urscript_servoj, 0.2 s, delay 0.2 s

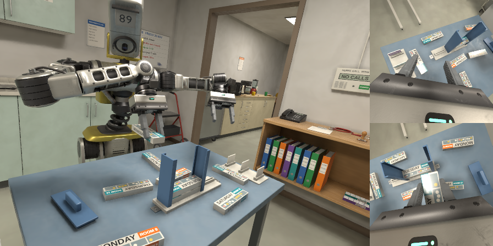R joints 83 24 -74 115 -121 102 80, 450 -40 1035, 50 3 -86, 6 -100 0, 41. L joints 105 89 -95 129 -94 55 16, 431 280 1066, 61 -33 -72, -47 -88 0, 66. Torso joints 417. Base. Camera 989 -334 1232, -77 59 -24, 57 81 13
servoj([1.4438, 0.4119, -1.2846, 2.0115, -2.1172, 1.7769, 1.3943]) # right
rq_move(160) # right
servoj([1.8278, 1.5506, -1.6499, 2.2582, -1.6461, 0.9589, 0.2798]) # left
rq_move(102) # left
set_torso([0.417])
set_base([0.000, 0.000, 0.0000])

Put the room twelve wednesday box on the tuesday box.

servoj([1.6963, 0.2206, -1.5305, 1.6969, -1.9427, 1.7884, 1.8455]) # right
rq_move(178) # right
servoj([1.8278, 1.5514, -1.6495, 2.2582, -1.6444, 0.9588, 0.2785]) # left
set_base([0.000, 0.000, 0.0001])
